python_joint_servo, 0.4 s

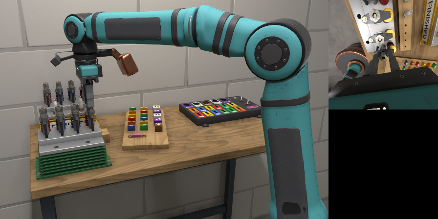R joints -31 6 87 0 87 127, 629 339 193, 0 0 -100, 99 -11 0, 28. Base. Camera -335 613 531, 82 -46 -35, -49 -87 0
arm.servo_j([-0.537, 0.108, 1.520, 0.002, 1.513, 2.213])
arm.gripper.move(0.028)
base.move(0.000, 0.000, 0.000)

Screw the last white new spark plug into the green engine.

arm.servo_j([-0.537, 0.108, 1.520, 0.005, 1.514, 1.125])
